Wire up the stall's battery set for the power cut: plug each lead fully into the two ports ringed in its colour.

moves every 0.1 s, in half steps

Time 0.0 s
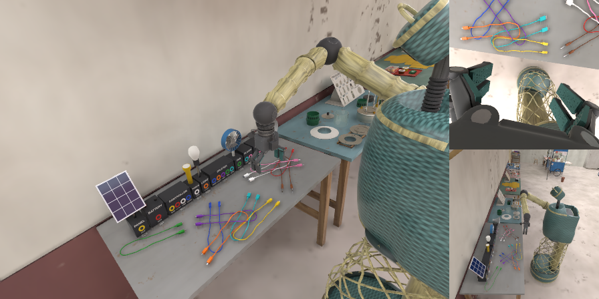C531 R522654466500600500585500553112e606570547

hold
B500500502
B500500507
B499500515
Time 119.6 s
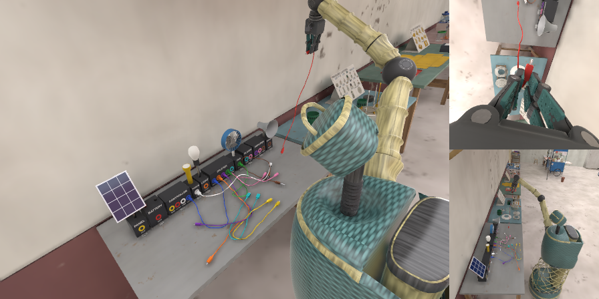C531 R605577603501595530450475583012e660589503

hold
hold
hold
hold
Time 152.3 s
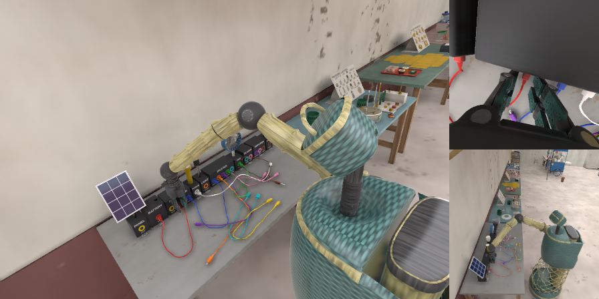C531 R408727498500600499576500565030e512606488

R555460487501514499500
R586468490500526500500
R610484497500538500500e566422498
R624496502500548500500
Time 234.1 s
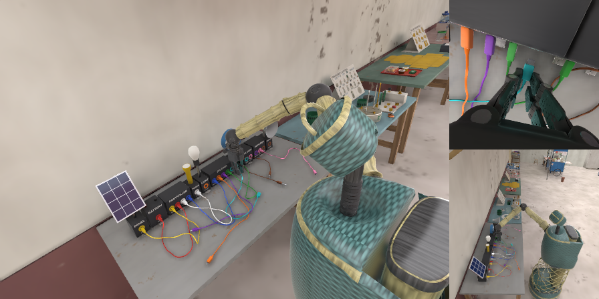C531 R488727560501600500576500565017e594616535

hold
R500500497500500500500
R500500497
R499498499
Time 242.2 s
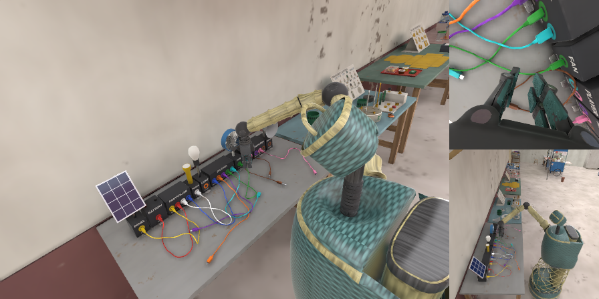C531 R505718562500600500505500600029e614618536

R542502500499428499500e548522503
R542500500499428499500e550522501
R542504500500428500500e551524500
R544504501500426500500
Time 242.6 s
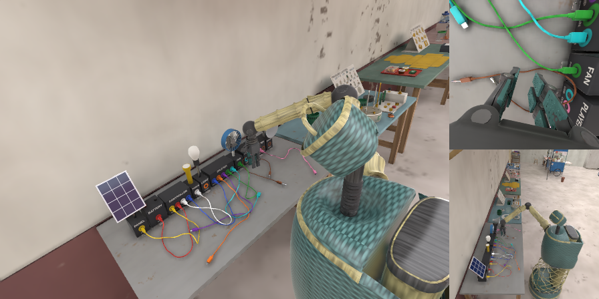C531 R513719562500600500458500591029e625623536

R545506500499426499500
R548508500499428499500e552524495
R554514500500428500500e555532495
R557518500500432500500e558530493
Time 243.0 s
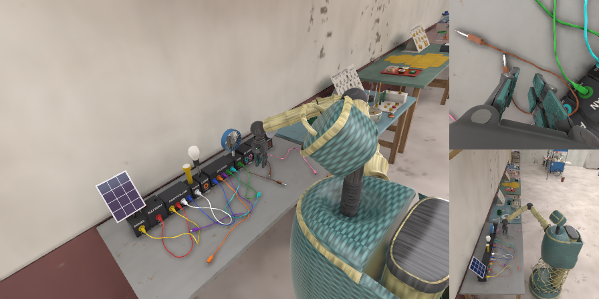C531 R525721562500600500413500549029e637628535

R551518500499450499500e548524491
R538514498499468499500e535520493
R520508500500484500500
hold
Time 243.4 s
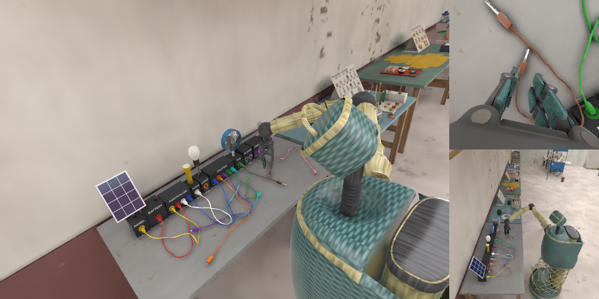C531 R534724563500600500403500523029e646633534

hold
hold
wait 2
R499498499
hold
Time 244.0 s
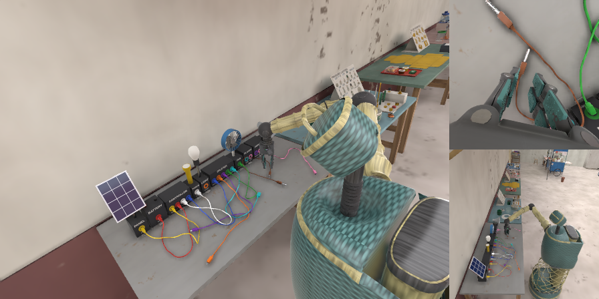C531 R534724563500600500403500523029e646633534

R500498497
hold
hold
R504514501500502500500
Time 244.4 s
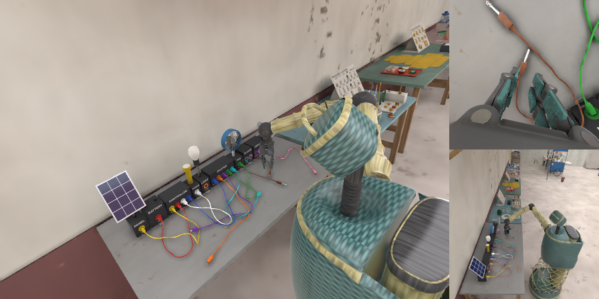C531 R534724562500600500403500523029e646633534

R511530503501504499500
R511538503501504499500
R506536500500504500500
R503532500
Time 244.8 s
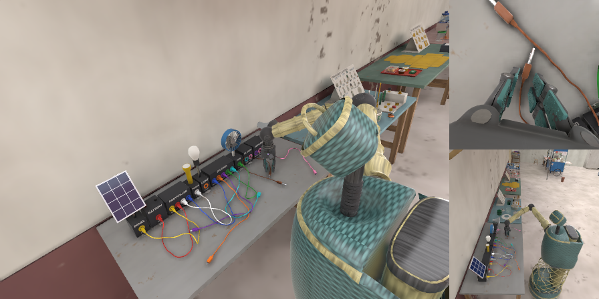C531 R536732563500600500403500526029e646635534

R500528500
R499516499
hold
hold
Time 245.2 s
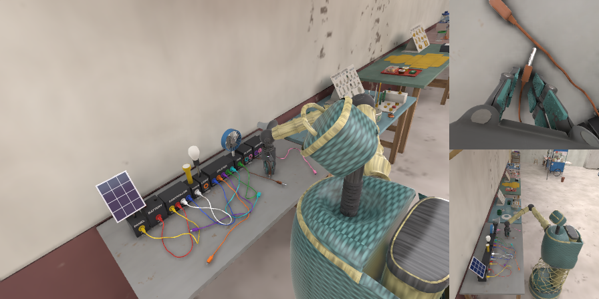C531 R536736563500600500404500526029e645635535

R499498499500500500471
R500500500
hold
hold
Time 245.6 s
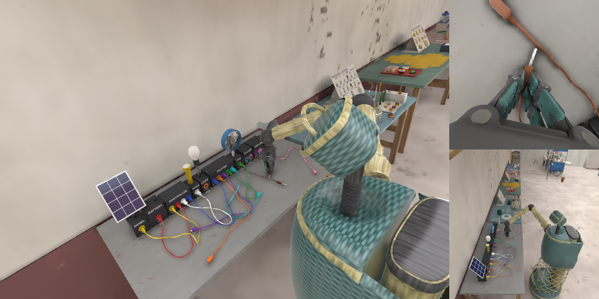C531 R536736563500600500404500526012e645635535

R499498499
R499488499
R499474499e508500497
R500464497
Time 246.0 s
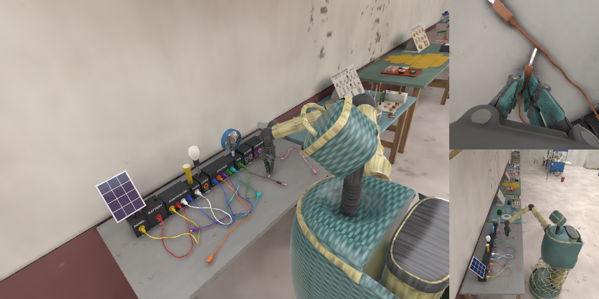C531 R536732563500600500404500526012e646635534

R501460499
R500474500
hold
R499500499
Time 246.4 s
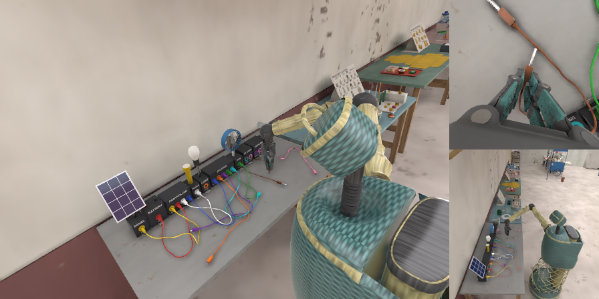C531 R536728563500600500404500526012e647634534

hold
R500496500500502500500
R504486510501516504500
R510474521503534508500
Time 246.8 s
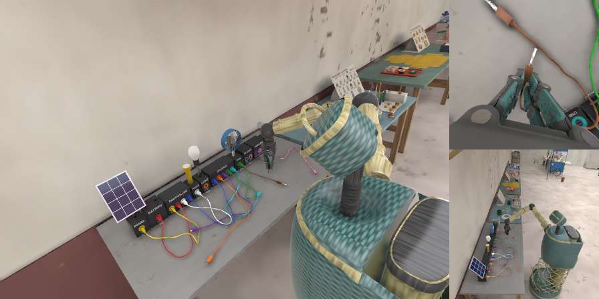C531 R537726565498600501406498535012e648634533

R516470530506552511500
R516470532509564511500e540508486
R516474532511570511500
R517478531513570510500
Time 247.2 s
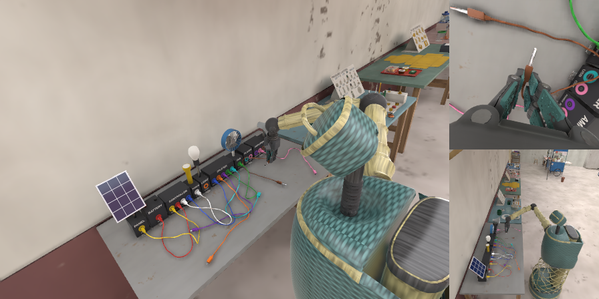C531 R541720572492599510434487574012e655635530

R516482530513570510500
R514488531514570508500e511498494
R519494532517570506500e503496497
R519498532517570503500e490490501
